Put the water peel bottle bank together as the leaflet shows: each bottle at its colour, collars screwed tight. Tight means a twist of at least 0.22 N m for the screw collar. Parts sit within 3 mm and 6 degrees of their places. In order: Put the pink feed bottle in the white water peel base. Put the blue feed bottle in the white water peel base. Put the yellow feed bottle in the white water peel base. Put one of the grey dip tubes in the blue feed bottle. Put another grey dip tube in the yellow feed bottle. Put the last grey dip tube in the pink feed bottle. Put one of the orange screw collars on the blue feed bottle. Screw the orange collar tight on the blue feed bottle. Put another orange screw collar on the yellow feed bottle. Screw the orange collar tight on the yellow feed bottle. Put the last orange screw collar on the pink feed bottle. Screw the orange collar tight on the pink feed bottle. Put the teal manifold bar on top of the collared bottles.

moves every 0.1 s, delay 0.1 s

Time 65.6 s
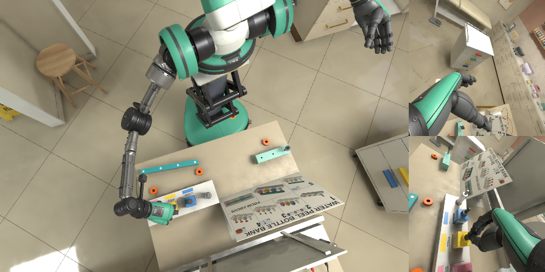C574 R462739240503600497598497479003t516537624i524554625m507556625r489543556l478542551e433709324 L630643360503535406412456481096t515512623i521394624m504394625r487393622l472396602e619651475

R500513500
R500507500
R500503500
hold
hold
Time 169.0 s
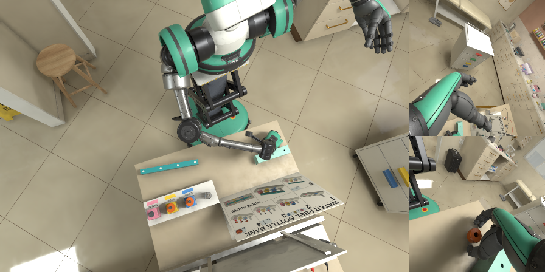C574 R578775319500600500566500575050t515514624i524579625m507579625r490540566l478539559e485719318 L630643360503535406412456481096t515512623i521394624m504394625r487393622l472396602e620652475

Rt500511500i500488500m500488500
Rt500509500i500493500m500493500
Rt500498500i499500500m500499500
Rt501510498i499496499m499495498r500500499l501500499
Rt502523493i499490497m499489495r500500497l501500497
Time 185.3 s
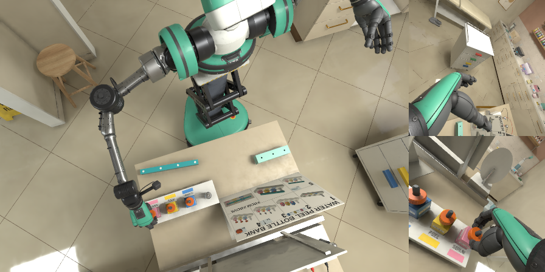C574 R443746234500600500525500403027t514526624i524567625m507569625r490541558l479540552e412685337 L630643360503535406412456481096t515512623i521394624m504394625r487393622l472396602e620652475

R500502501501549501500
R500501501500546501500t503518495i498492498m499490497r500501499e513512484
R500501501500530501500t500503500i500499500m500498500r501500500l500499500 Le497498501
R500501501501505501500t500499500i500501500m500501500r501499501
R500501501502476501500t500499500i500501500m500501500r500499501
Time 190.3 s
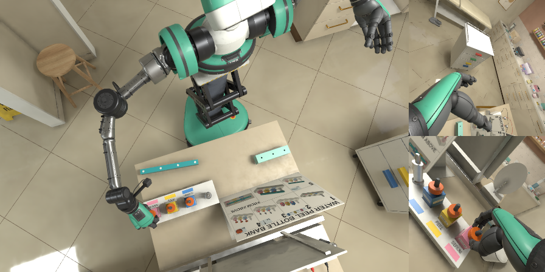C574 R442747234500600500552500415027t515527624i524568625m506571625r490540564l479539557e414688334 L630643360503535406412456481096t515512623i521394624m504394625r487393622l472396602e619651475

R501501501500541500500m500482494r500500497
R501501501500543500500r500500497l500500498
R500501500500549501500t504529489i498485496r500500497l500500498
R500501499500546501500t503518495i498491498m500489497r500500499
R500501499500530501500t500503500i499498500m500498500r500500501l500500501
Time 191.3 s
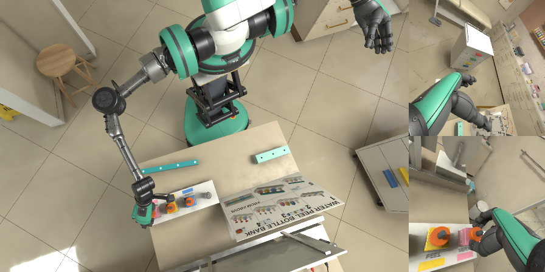C574 R443747234500600501484501401032t515524624i524570625m506573625r490540560l479540555e413687335 L630643360503535406412456481096t515512623i521394624m504394625r487393622l472396602e619652475

R499498499499458500500t500492500r500501503l500500502
R499499498499458500500m500504500r500501503
R500499498499458499500i500501500m500499500r500500502l500500502
R500499499499456499500t501500500r500500502
R499499499499454500500r500500502l500500502
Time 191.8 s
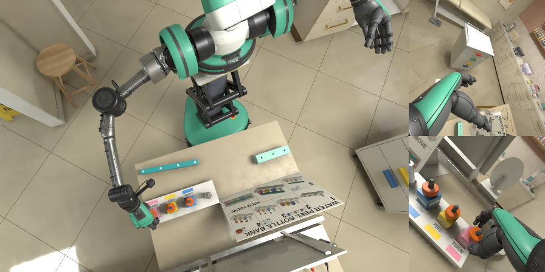C574 R442747234500600501557501418047t514516624i524578625m506579625r490540564l478539557e414689334 L630643360503535406412456481096t515512623i521394624m504394625r487393622l472396602e619652475

R500499499499457500500
R501499500500471500500l500500501
R501499500500487501500t500504500i500496500m500496500
R500500501500498501500t500509500i500491500m500491500
R499500501500503501500t500511500i500488500m500488500
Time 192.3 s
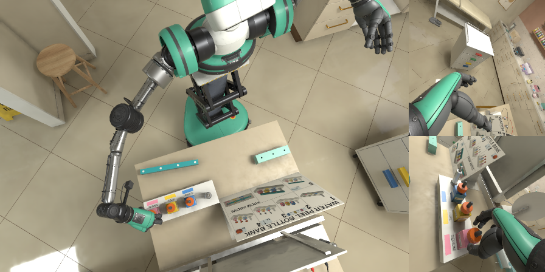C574 R443747234501600500593499463044t515517624i524576625m506577625r490540566l478539559e428695322 L631643360503535406412456481096t515512623i521394624m504394625r487393622l472396602e619651475

Rt500502500i500498500m500498500
Rt501507498i499499499m500498498r500500499l501500499
Rt502520494i498494498m500492496r500500497l501500498
Rt503530489i498487496m500486494l501500497
Rt502527491r500500497
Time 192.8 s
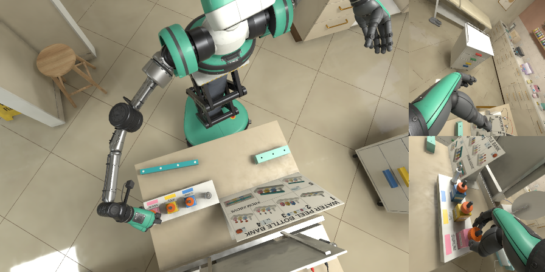C574 R442747234500600500592500460029t516526624i523569625m506570625r491540565l479539558e427695323 L630643360503535406412456481096t515512623i521394624m504394625r487393622l472396602e619652476

R500500500500507500500i499486496m499484494r500500497l500500498e491495506
R500500500501526500500t501518495i499490498m499488497l500500498
R500501501501541500500t502519495r499500497l500500498
R501501502500546499500t502521494l500501498
R501501501499544499500t502525492i498489497m500486495r500501497l500501498
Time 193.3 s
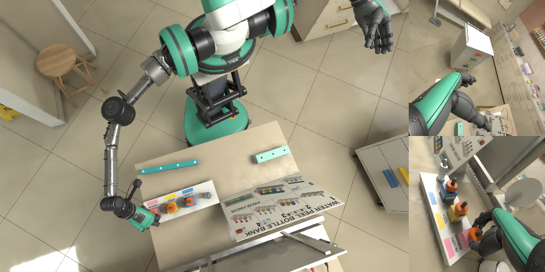C574 R442747234499600501575501434027t515526624i524567625m506570625r490540560l479540554e419692330 L630643360503535406412456481096t515512623i521394624m504394625r487393622l472396602e619651476

R501502501499543499500t503529489i498487496m500484494l500501498
R501502500500542500500r500501498l500501498
R501502500501541500500r500501499
R501502500501544500500r499501499l500501499
R500501500500549500500
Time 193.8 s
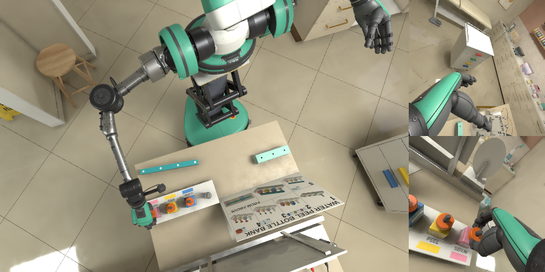C574 R443747234500600500510500400027t515527624i523567625m506570625r490541557l478541551e412685336 L630643360503535406412456481096t515512623i521394624m504394625r487393622l472396602e619651476

R500501499500545501500t502516495i499492498m500491497
R500501499500528501500t500502500i500499500m500499500r501500500
R500501500501502501500t500499500i500501500m500501500l500499500
R500501501501473501500t500499500i500502500m500501500
R500501502501455500500t500499500i500502500m500502500
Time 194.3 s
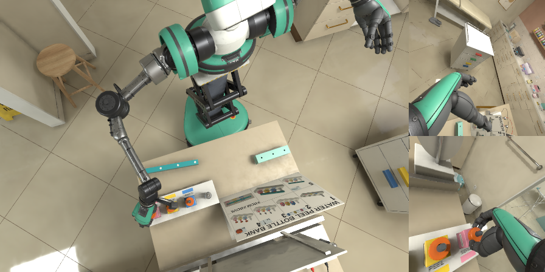C574 R443747233500600499457500410030t515525624i524568625m506571625r491542556l478542551e415690333 L631643360503535406412456481096t515512623i521394624m504394625r487393622l472396602e619651476

R498499502500453500500t500498500i500502500m500502500
R498498500499456499500t500492500i500507500m500507500r500498502l501499503
R499498499499458499500i500508500m500506500r499498506
R499498498499458500500i500505500m500503500l501498504
R499499498499458500500i500501500m500499500l500499505
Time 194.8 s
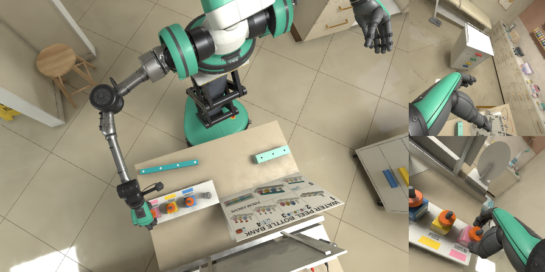C574 R443747234500600501532501405044t515518624i524576625m506578625r491540559l478540553e412686336 L630643360503534406412456481096t515512623i521394624m504394625r487393622l472396602e619651476

R499499498499457499500m500499500r500500502e521519477
R499499499500455500500r500500502
R500498499499458500500r500500502l501500502
R502499500500472500500r500500502
R501500500500487500500t500504500i500497500m500496500r500500502
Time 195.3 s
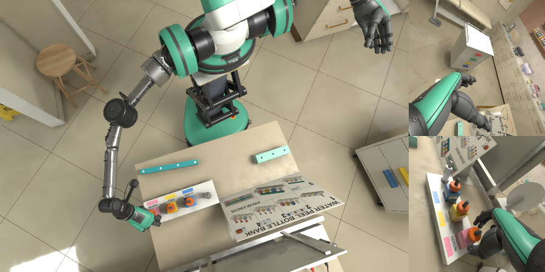C574 R442747234500600500588500453046t515516624i524577625m506577625r490540564l478539558e424694325 L630643360503535406412456481096t515512623i521394624m504394625r487393622l472396602e619651475

R499500501500498501500t500509500i500491500m500491500
R498500501500508501500t500511500i500489500m500488500
R499501500501526501500t500510500i500490500m500495500
R499502500501540500500t500497500i500495500m500500499
R501502502500545499500t502508498i499497499m500495498r500501499l500500499
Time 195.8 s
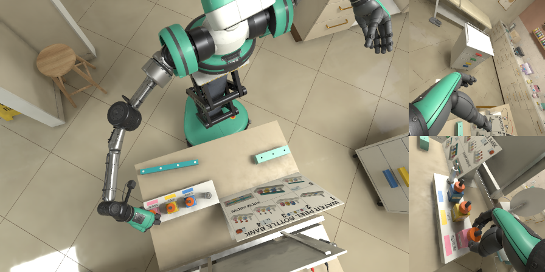C574 R442747233500600500586500449030t514523625i524568626m506569626r490540566l479539559e424695325 L630643360503535406412456481096t515512623i521394624m504394625r487393622l472396602e619651476

R501502502500544500500t503521494i498492497m500489496r500500497l500500498
R501501501500543500500t504533488i498488495m499484494l500500497
R501501500500542500500t504531489i498487496r500500497
R501501501500541500500i498486496m500483494r500500497l501501497
R500500501500543500500i498485496r500500497
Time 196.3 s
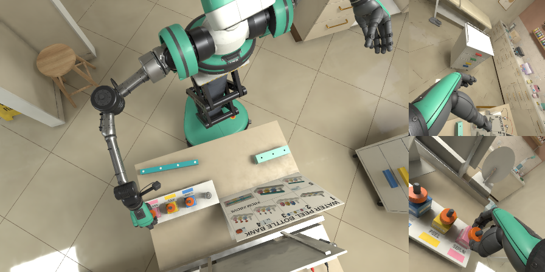C574 R443747234500600501527501404027t515526623i524567625m505569625r490540563l479539557e412686336 L630643360503535406412456481096t515512623i521394624m504394625r487393622l472396602e619651476

R500500500500548500500r500500497l501501498
R500500499500547501500t502520494i498490497m500488496r500500499l500500499e513514486
R500500499500532501500t501505499i499498499m499497499r500500501l500500501
R500500500500509501500t500499500i500501500m499501500
R500500501500480501500i500502500m500502500
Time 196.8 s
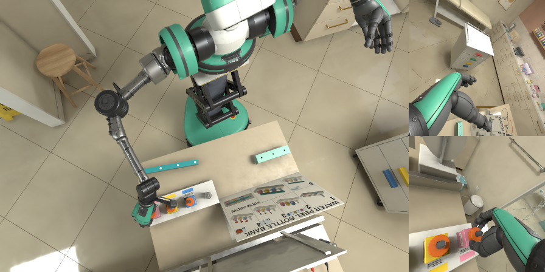C574 R443747233501600500456500410028t514525624i524567625m506569625r490540560l479540554e415690332 L630643360503535406412456481096t515512623i521394624m504394625r487393622l472396602e619651476

R500500502501458500500t500499500i500502500m500502500
R499499502500452500500t500498500i500502500m500502500
R499499500499455500500t500493500i500507500m500506500r500500502l500499501
R499499499499458500500m500506500l500500502
R499499498500458499500r500500502l500500502
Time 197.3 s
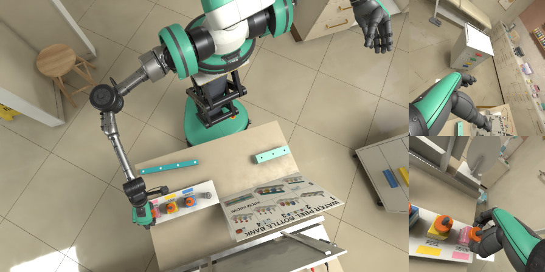C574 R443747234500600501513501401037t515521624i524572625m506574625r490540562l479540556e412685336 L630643360503534406412456481096t515512623i521394624m504394625r487393622l472396602e619651476

R499499498500458499500m501501500r500500502l500500502
R500499499499457499500r500500502l500500502
R499499499499455500500r500500502
R499498499499455500500l500500501
R502499499500468500500
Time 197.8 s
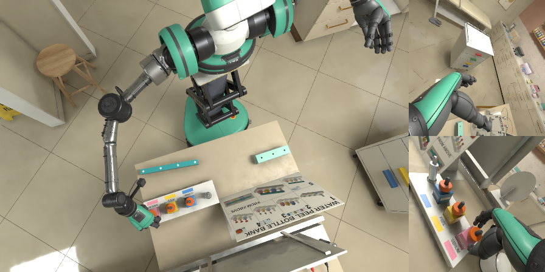C574 R442747234500600500578500437046t515516624i524577625m507577625r490540565l478540559e419693329 L630643360503535406412456481096t515512623i521394624m504394625r487393622l472396602e619651476

R502499500500484500500t500502500i500498500m500498500
R500500501500496501500t500508500i500493500m500492500
R499499501500504501500t500512500i500488500m500488500
R498501501500520501500t500511500i500490500m500489500e474494519
R499501500500537500500t501503499i499500499m500499499
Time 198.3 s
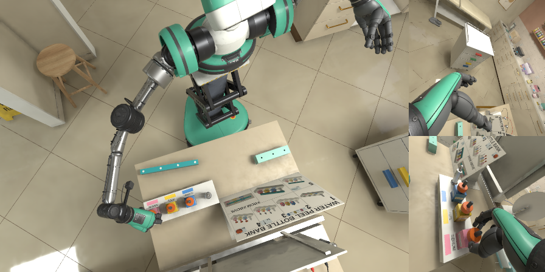C574 R443747234500600500592500461032t515523624i524570625m507570625r490540566l478539559e428695322 L630643360503535406412456481096t515512623i521394624m504394625r487393622l472396602e619651476

R500502502501544499500t503516496i498497498m499495497r500501498l501500498
R501502502500544499500t504527491i498490497m499489495r500500497
R501501501500542499500t504528490i498487496m499486494r500500497l501500497
R502501501500541499500t503529490i498484496m499483494r500500497
R502501500500541500500r500500497l500500498
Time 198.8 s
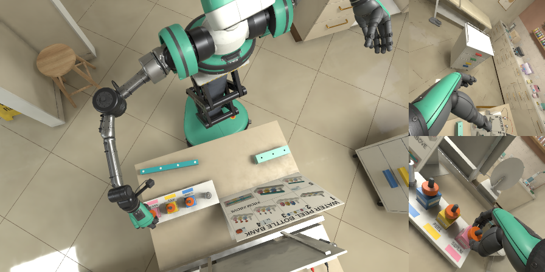C574 R442747234500600500545500411027t515527623i524569625m506570625r490540563l479539557e413687335 L630643360503534406412456481096t515512623i521394624m504394625r487393622l472396602e619652475

R501501500500542500500r500500497l500500498
R500501500500546501500r500500497l500501498
R500501500500550501500t504525491i499487496m501487495l500500498
R501501500500539501500t501511498i499495499m500494499r500501500l501500500
R501501500500519500500t500499500i499500500m499500500r500500502l500500501
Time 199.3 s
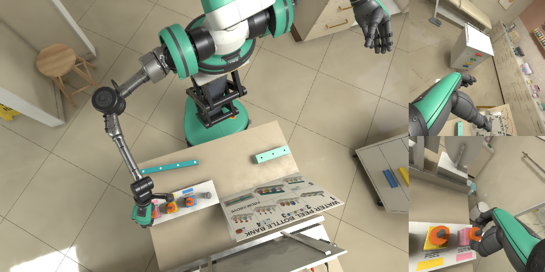C574 R442747234501600500470500405027t514526624i524568625m505569625r491540559l479540554e414688334 L630643360503535406412456481096t515512623i521394624m504394625r487393622l472396602e619652475

R500501500500490500500t500499500i499501500m499501500l500500502
R500501501501465500500t500499500i500502500m500502500
R499500502501454501500t500498500i500502500m500502500
R499499501500454500500t500495500i500504500m500504500
R499499499499457500500t501492500i500507500m501507500r500500502l500500502
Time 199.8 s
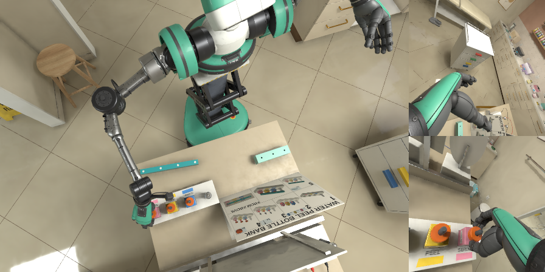C574 R443748234500600501499501400034t514523624i523571625m505572625r491540561l479540555e412686336 L630643360503534406412456481096t515512623i521394624m504394625r487393622l472396602e619652475

R499499498499458499500t501494500m501505500l500499502
R499499498499458499500i500503500m501502500r500500502l500499503
R499498499499458499500r500500502l500500502e514513484
R500499499499456500500
R500498498499454500500r499500502l501500501
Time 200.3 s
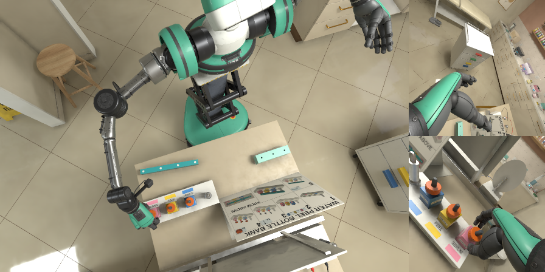C574 R442748234500600501561501421046t515516624i523578625m506577625r491540563l478539558e415690333 L630643360503535406412456481096t515512623i521394624m504394625r487393622l472396602e619652475

R501500499500461500500
R502499500500477500500r500500502l500500501
Rt500505500i501495500m500494500
R499500502500501501500t500511500i501489500m500489500
Rt500511500i500488500m501488500
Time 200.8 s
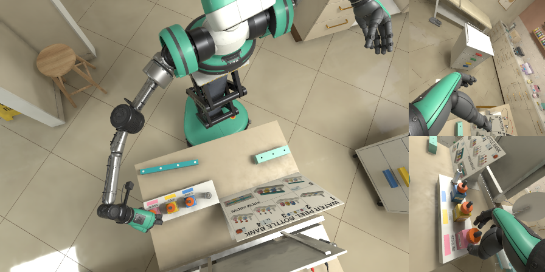C574 R443747233501600500593499462041t515519624i524575625m506574625r490540566l478539560e428695322 L631643360503535406412456481096t515512623i521394624m504394625r487393622l472396602e619652475

R499500501500502500500t500509500i500495500m501495500
Rt500499500i499500500m500499499
R500500499t501512497i499495498m499494497r500501498l501500499
Rt503524493i498488497m499487495r500500497l501500497
Rt504532488i498485495m499484493
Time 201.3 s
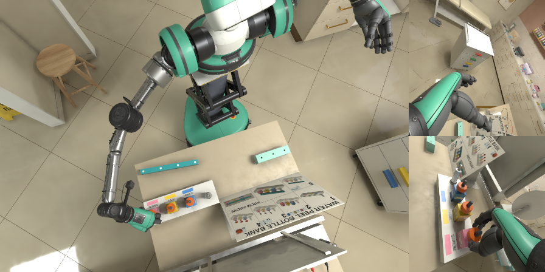C574 R443747234500600500592500460030t515523624i524568625m506568625r490540566l479539560e427695322 L630643360503535406412456481096t515512623i521394624m504394625r487393622l472396602e619652475

R500499501500501500500t503531489r500500497l501500497
R499500500500515500500t503531489i498484495m500483494r500500497
R499501500500534500500r500500497l500500498
R500501502500544500500m500484494r500500497l500500498
R501501502500544499500
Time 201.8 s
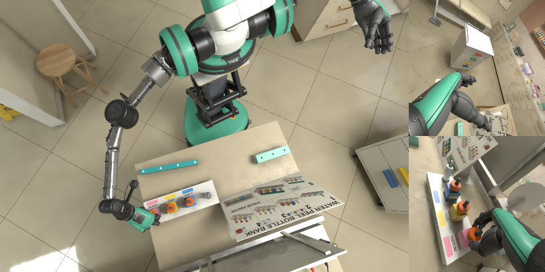C574 R442747233500600500581500441027t515525624i524567625m506567625r491540561l479539555e421694328 L630643360503535406412456481096t515512623i521394624m504394625r487393622l472396602e619652475

R501502501500542499500t503529490i498486496m500485494r499501497l500501498
R501502501500541500500t503528490i498487496l500501498
R501502501501541500500t504527491m500486495l500501498
R500502501501541500500t504526492i498488497r500501499
R500502501501545500500l500501499
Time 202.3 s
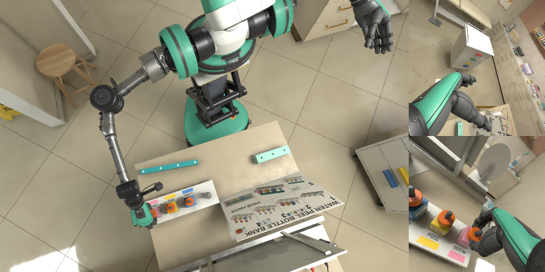C574 R443747233500600500520500402027t514525624i524566625m506568625r490540557l479541552e412686336 L630643360503535406412456481096t515512623i521394624m504394625r487393622l472396602e619652475

R500502501501550501500t503523493i498489497m500487495r500501499
R500501500500541501500t501511498i499495499m500494499
R501501500500522501500t499500500i500500499m500500501r500499500l500499501
R500501501501493500500t500499500i500501500m500501500r500499501
R500501502501467500500t501499500i500502500m500501500
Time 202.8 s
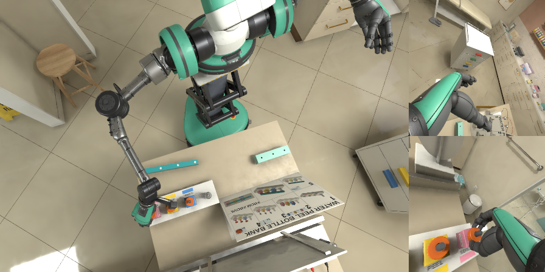C574 R442747233500600499455499411029t513524624i524567625m506568626r490541557l478541552e416690332 L630643360503535406412456481096t515512623i521394624m504394625r487393622l472396602e619652475

R499501502501454500500t500498499i500502500m500502499
R499500501500454500500t500496500i500503500m500504500
R499499499499457500500t500493500i500508500m500509499r500500502l501500502
R499499499499458500500i499508500m501507500r500501505l500500503
R499499498499458500500t501497500i499504500m501503500r500500505l500499503e508508491
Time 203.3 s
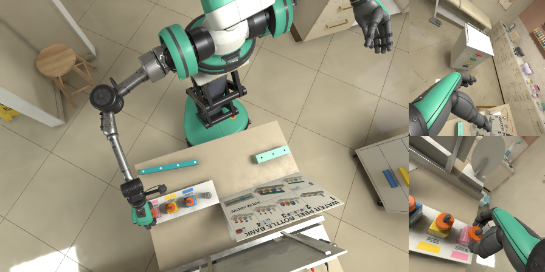C574 R442748234500600501521501402040t514519624i524573625m506574626r490540558l478540553e412686336 L630643360503534406412456481096t515512623i521394624m504394625r487393622l472396602e619652475

R499499499500458499500r500500503l500500502
R499498498500456499500i500499500r500500502l500500502
R499500499499454500500r500500502
R501499499499460500500r500500502l500500502
R502499500500476500500r500500502
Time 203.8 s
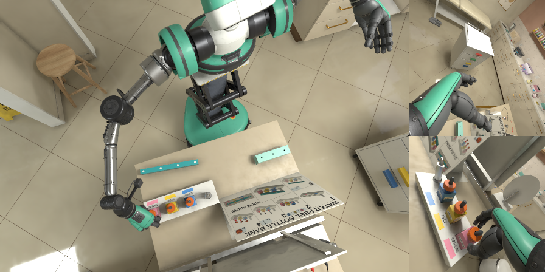C574 R442748233500600499587499450046t515516624i523577625m506577626r490541564l478540557e426695324 L630643360503535406412456481096t515512623i521394624m504394625r487393622l472396602e619652475

Rt500505500i500495500m500495500l501499502
R499500501500500501500t500511500i500490500m500489500
R498500501500511501500t500512500i500488500m500488500
R498501500500528501500t500509500i500495500m500494500
R499502501500542500500t501500500m500498499
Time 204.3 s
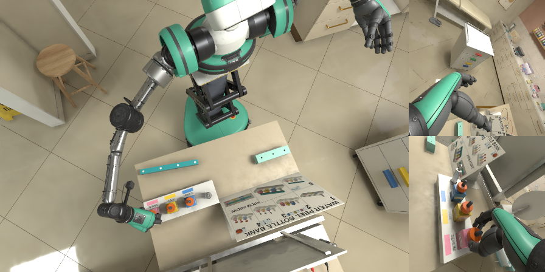C574 R443748234500600500590500457031t515523625i524569625m507569626r490541566l479539559e427695323 L630643360503535406412456481096t515512623i521394624m504394625r487393622l472396602e619652475

R501502502500545499500t502512497i499495498m499493497r500500499l500500499
R501502502500544499500t503523493i498488497m499487495r500500497l500500497
R501502501500543499500t504532488i498484495m499483493l501500497
R501502501500542500500r500500497
R501501501501541500500t504531489i498484495m500482493r500500497l501501498
